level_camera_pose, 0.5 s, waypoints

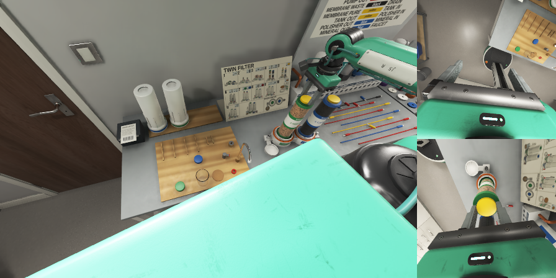R 407 450 498, 0 100 -1, -24 1 97, 44. L -420 201 117, 0 100 0, 90 0 43, 110. Base. Head -25 57. Camera 750, 0 84 55, 100 0 0
R602612375500600499476501597044 L395550279500600500590500543110 B500500500 E500500

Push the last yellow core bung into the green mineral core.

R601618374501600500477500597035
